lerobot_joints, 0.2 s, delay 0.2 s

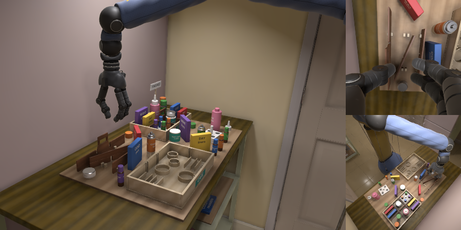R joints 103 15 -126 68 -65 24 -35, 955 -124 201, -2 0 -100, -100 1 2, 29, tips 0 -26 177, 15 25 178, -15 25 178. Torso joints 855. Base. Camera 330 689 568, 39 -86 -34, -90 -43 5
{"j1.pos": 103.0, "j2.pos": 14.6, "j3.pos": -125.8, "j4.pos": 67.7, "j5.pos": -64.6, "j6.pos": 23.9, "j7.pos": -34.9, "grip.pos": 19, "thumb_x.pos": 0.0, "thumb_y.pos": -26.2, "thumb_z.pos": 176.9, "index_x.pos": 15.2, "index_y.pos": 24.9, "index_z.pos": 178.1, "middle_x.pos": -15.2, "middle_y.pos": 24.9, "middle_z.pos": 178.1, "t1.pos": 854.7, "forward.pos": 0.0, "left.pos": 0.0, "turn_left.pos": 0.0}

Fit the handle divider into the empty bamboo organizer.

{"j1.pos": 96.7, "j2.pos": 9.8, "j3.pos": -126.8, "j4.pos": 54.9, "j5.pos": -63.3, "j6.pos": 24.8, "j7.pos": -40.3, "grip.pos": 19, "thumb_x.pos": 0.0, "thumb_y.pos": -26.1, "thumb_z.pos": 177.0, "index_x.pos": 15.2, "index_y.pos": 25.2, "index_z.pos": 178.2, "middle_x.pos": -15.2, "middle_y.pos": 25.2, "middle_z.pos": 178.2, "t1.pos": 857.2, "forward.pos": 0.0, "left.pos": 0.1, "turn_left.pos": 0.0}
